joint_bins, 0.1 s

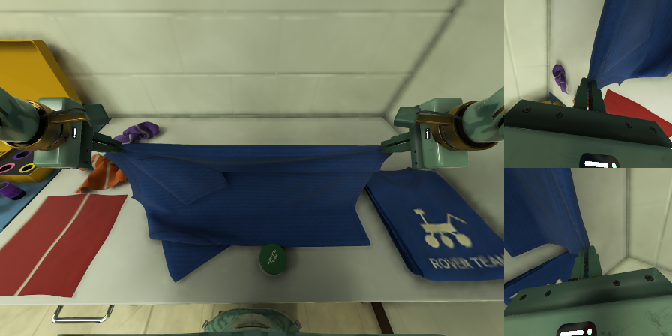R joints 81 77 -54 139 101 -103 0, 461 -312 1047, 61 0 -79, 79 1 61, 4. L joints 82 77 -53 139 102 -105 2, 459 313 1049, 60 1 -80, -80 -2 -60, 5. Torso joints 269. Base. Head 0 49. Camera 173 0 1301, 66 0 -75, 0 -100 0

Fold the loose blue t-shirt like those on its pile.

127 126 127 125 127 128 127 5 125 127 127 127 124 130 127 8 128 128 128 128 128 128
